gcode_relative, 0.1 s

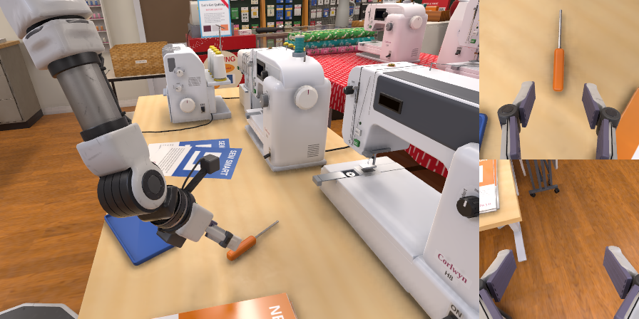R 590 -299 204, 70 39 -59, 50 -87 2, 96. L 621 352 78, 14 63 -76, 98 -22 0, 55. Camera 905 5 462, -50 74 -46, 84 54 -4

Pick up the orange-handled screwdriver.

T2 G91 G1 X0.0 Y0.0 Z0.0 A0.0 B0.0 C0.0 S56.0
